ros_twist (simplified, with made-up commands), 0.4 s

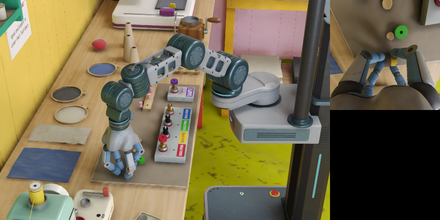R 542 459 35, -1 0 -100, -52 85 0, 27, tips 0 -14 157, 32 0 157, 0 32 157, -17 0 157. Base. Camera 366 1797 1096, 3 -84 -54, -100 -2 -1

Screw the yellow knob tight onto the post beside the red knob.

twist: {linear: {x: 0.000, y: 0.000, z: 0.000}, angular: {x: 0.00, y: 0.00, z: 0.00}}
gripper: {position: 0.020}
thumb: {thumb_x: 0.000, thumb_y: 0.015, thumb_z: 0.000}
index: {index_x: 0.000, index_y: 0.000, index_z: 0.000}
middle: {middle_x: 0.000, middle_y: 0.000, middle_z: 0.000}
ring: {ring_x: 0.011, ring_y: 0.000, ring_z: 0.000}
cmd_vel: {linear: {x: 0.000, y: 0.000}, angular: {z: 0.000}}
